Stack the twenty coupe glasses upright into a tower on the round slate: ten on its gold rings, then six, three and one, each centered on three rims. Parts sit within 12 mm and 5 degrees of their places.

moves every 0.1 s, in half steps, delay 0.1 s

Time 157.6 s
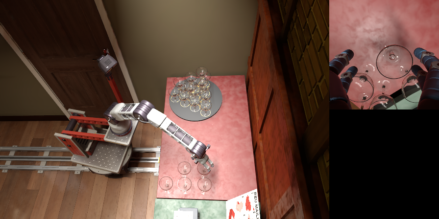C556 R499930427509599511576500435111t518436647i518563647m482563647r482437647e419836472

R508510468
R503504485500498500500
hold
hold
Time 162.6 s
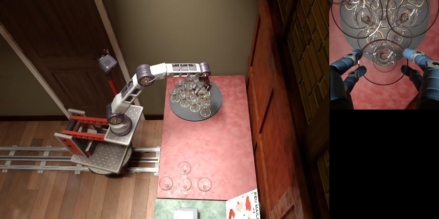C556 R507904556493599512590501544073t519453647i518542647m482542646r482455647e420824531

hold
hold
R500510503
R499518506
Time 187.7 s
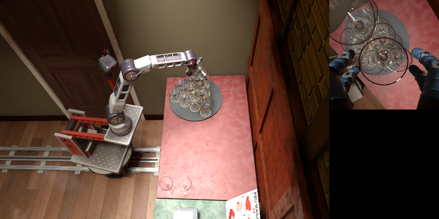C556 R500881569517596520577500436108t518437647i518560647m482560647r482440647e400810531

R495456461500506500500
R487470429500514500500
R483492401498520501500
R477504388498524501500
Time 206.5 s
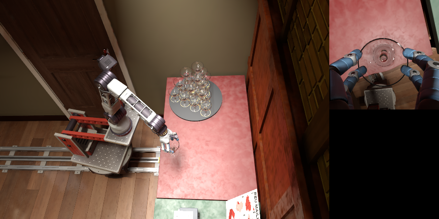C556 R453898449524596491465500406074t518452647i518542646m482541646r482456647e368799505

R530438596502478499500
R530440596503476500500
R530440596503476500500
R530438596501476502500
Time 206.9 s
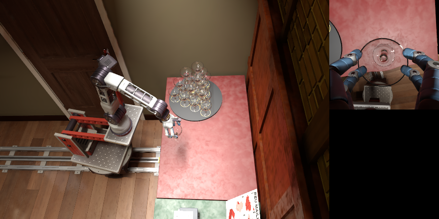C556 R459885469526597494480499402074t518452647i518542646m482541646r482456647e362798512

R532438598500476500500
R533440596502476499500
R530440596502476499500
R530440596503476500500
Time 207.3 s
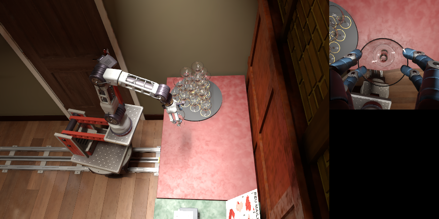C556 R465873489526597498497499400074t518452647i518542646m482541646r482456647e360798515

R532440598503476500500
R532442598502478499500
R531444600500478500500
R532450602500478500500
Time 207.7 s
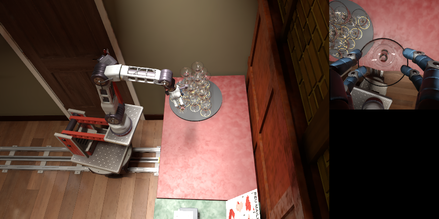C556 R471861508526597503513500401074t518452647i518542646m482541646r482456647e362798516

R534458603503478500500
R533466606502478499500
R534478611502478499500
R536484612500478500500
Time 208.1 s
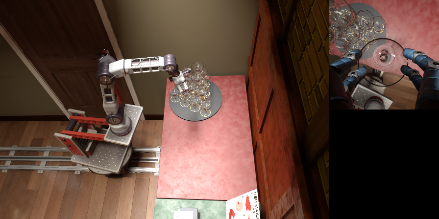C556 R478852529525597507528499404074t518452647i518542646m482541646r482456647e369799519

R534490611501480502500
R536492612503482500500
R534494613502482499500
R536494612502482499500
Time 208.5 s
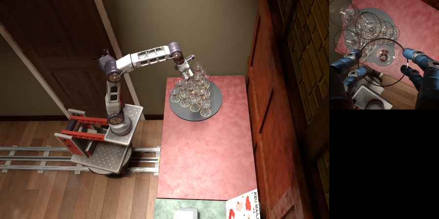C556 R485850552523597510541500409074t518452647i518542646m482541646r482456647e380801524

R534494611500484500500
R531496600502488499500
R524498585502490499500
R518502558
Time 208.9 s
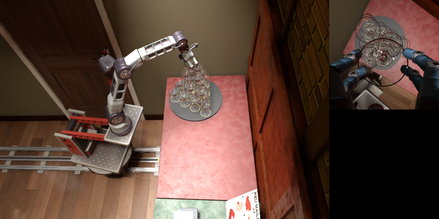C556 R491849572522597512550499413074t518452647i518542646m482541646r482456647e392807533

R509512531
R503512510500498500500
hold
R500502500
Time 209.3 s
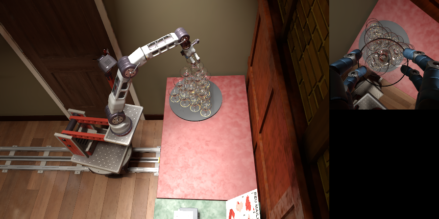C556 R494850582522597513553500415074t518452647i518542646m482541646r482456647e396809537

hold
hold
R500508497
R500518497
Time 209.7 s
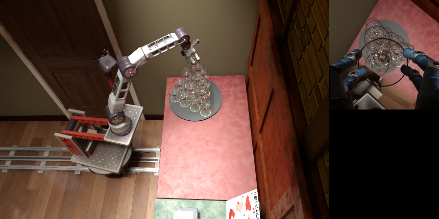C556 R494851582522597513553499415074t518452647i518542646m482541646r482456647e396809537

R500520497
R500514500
hold
hold
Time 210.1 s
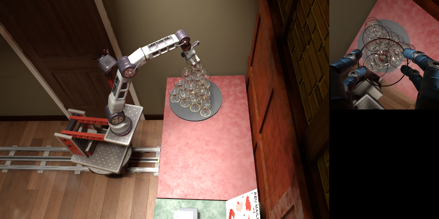C556 R494854582522597513553500415074t518452647i518542646m482541646r482456647e395809537

hold
R500502500t500507500i500488499m500488499r500514499
R500504500t500502500i500496500m500496500r500505500
Rt500499500i500501500m500501500r500499500
hold
Rt500499500r500499500
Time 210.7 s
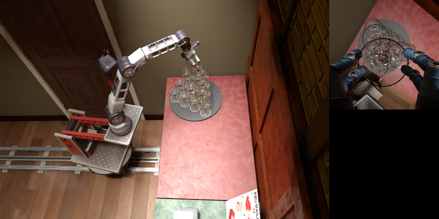C556 R494855582522597514553500415076t519451647i518543646m482542647r482456647e395809536

Rt500499500i500501500m500501500r500499500
Rt500496500i500502500m500503500r500497500
Rt500494500i500509500m500509500r500492500
Rt500491500i500512500m500513500r500490500
R500496500t500490500i500514500m500514500r500488500
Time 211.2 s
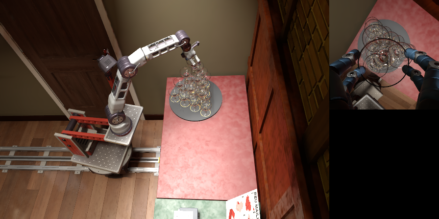C556 R494855582522597513553500415084t519447647i518547646m482546647r482452647e395809537

R500488500t500489500i500512500m500513500r500488500
R500474497t500493500i500508500
R500458490500502500500t500498500
R500452472500504500500t500502500
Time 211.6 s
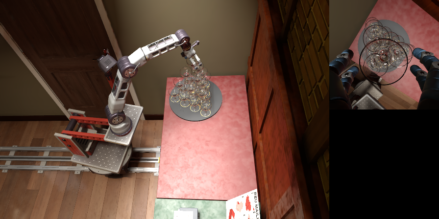C556 R494852582522597513553499415111t519434647i518562647m482562647r482438647e395809537

R501464440500510500500
R503480413500516500500
R502490399500522500500
R502492399500524500500
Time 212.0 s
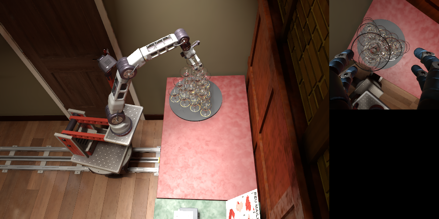C556 R494846574523597512549500413111t519436647i518563647m482563647r482437647e394808533

R500494398500524500500
R502496399500522500500
R502498399500522500500
R501498405498518501500
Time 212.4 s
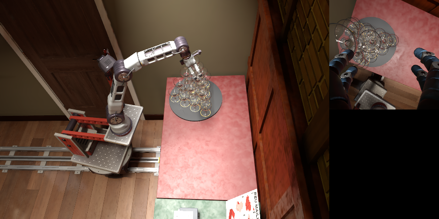C556 R495844550525596509533500406110t519437647i518563647m482563647r482437647e389805526

R501498420498514501500
R501498438498508501500
R500500459
R502500473499502498500
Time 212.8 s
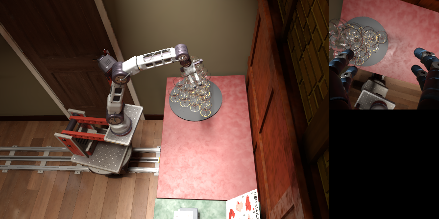C556 R495844534525597506523500403110t519437647i518563647m482563647r482437647e388804521

R500500490
hold
R500500500
hold
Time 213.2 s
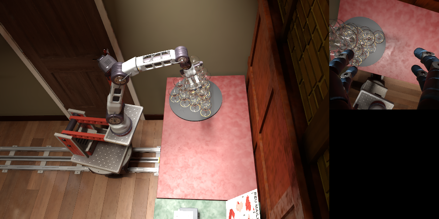C556 R495844531526597506523500403110t519437647i518563647m482563647r482437647e387804520

hold
hold
hold
hold
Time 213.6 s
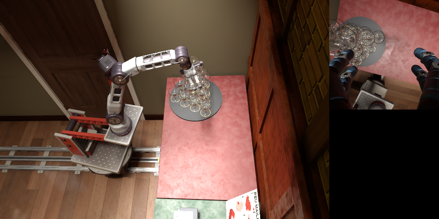C556 R495844530526597506523500403110t519437647i518563647m482563647r482437647e387804520

hold
hold
hold
hold
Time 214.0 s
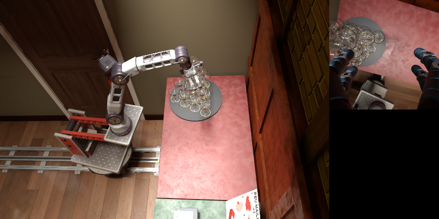C556 R495844530526597506523500403110t519437647i518563647m482563647r482437647e387804520

done
